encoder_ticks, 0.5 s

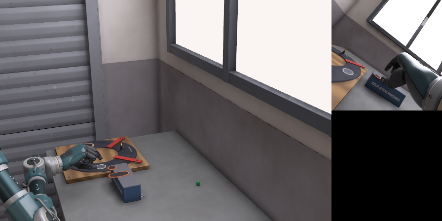R joints 29 42 -78 134 -53 -80 82, 459 -31 98, 81 5 -59, 58 6 81, 10, tips 15 29 124, 15 65 126, 7 43 74, -10 40 66, -21 39 59. Torso joints 634. Base. Camera 66 -1438 783, 41 85 -33, 90 -44 -2
2383,2521,1164,3577,1451,1140,2978,10,15,29,124,15,65,126,7,43,74,-10,40,66,-21,39,59,634,0,0,2048

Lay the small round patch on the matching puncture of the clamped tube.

2400,2511,1164,3482,1452,1191,3042,10,15,29,124,15,65,126,7,43,74,-10,40,66,-21,39,59,634,0,0,2048
